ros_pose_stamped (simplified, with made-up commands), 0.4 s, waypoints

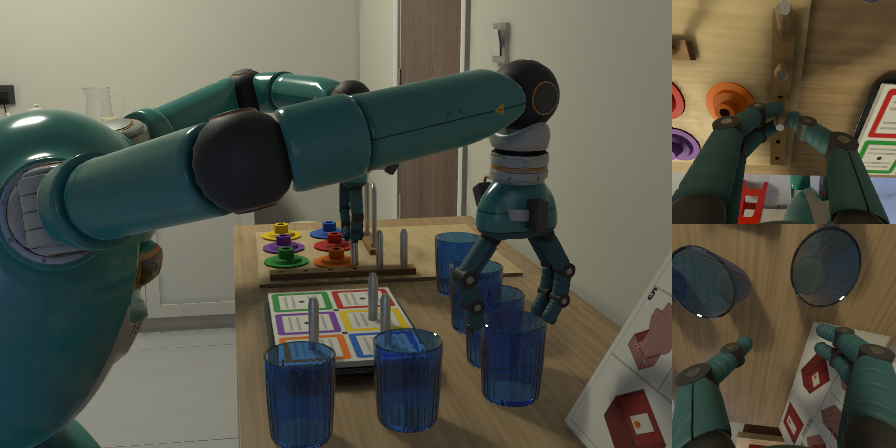R 586 -388 139, -1 3 -100, 97 25 0, 70, tips 0 -44 145, 12 43 146, -12 43 146. L 501 209 89, 1 0 -100, 0 -100 0, 2, tips 0 11 145, 12 -9 146, -12 -9 146. Base. Camera 294 -1209 436, 12 97 -22, 99 -13 -1
right_pose: {position: {x: 0.5863, y: -0.3882, z: 0.1386}, orientation: {x: -0.611, y: -0.792, z: -0.008, w: 0.011}}
right_gripper: {position: 0.0699}
right_thumb: {thumb_x: 0.0000, thumb_y: -0.0442, thumb_z: 0.1450}
right_index: {index_x: 0.0115, index_y: 0.0430, index_z: 0.1462}
right_middle: {middle_x: -0.0115, middle_y: 0.0426, middle_z: 0.1464}
left_pose: {position: {x: 0.5011, y: 0.2086, z: 0.0889}, orientation: {x: 1.000, y: -0.001, z: 0.005, w: 0.002}}
left_gripper: {position: 0.0022}
left_thumb: {thumb_x: 0.0000, thumb_y: 0.0106, thumb_z: 0.1447}
left_index: {index_x: 0.0115, index_y: -0.0089, index_z: 0.1464}
left_middle: {middle_x: -0.0115, middle_y: -0.0085, middle_z: 0.1462}
base: {forward: 0.0000, left: 0.0000, turn_left: 0.000}

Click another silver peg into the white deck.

right_pose: {position: {x: 0.5863, y: -0.3883, z: 0.1385}, orientation: {x: -0.611, y: -0.792, z: -0.008, w: 0.012}}
right_thumb: {thumb_x: 0.0000, thumb_y: -0.0439, thumb_z: 0.1450}
right_index: {index_x: 0.0115, index_y: 0.0434, index_z: 0.1462}
right_middle: {middle_x: -0.0115, middle_y: 0.0431, middle_z: 0.1471}
left_pose: {position: {x: 0.4526, y: 0.0801, z: 0.1182}, orientation: {x: 1.000, y: -0.002, z: 0.003, w: -0.006}}
left_gripper: {position: 0.0000}
left_thumb: {thumb_x: 0.0000, thumb_y: 0.0032, thumb_z: 0.1414}
left_index: {index_x: 0.0115, index_y: -0.0019, index_z: 0.1434}
left_middle: {middle_x: -0.0115, middle_y: -0.0032, middle_z: 0.1438}
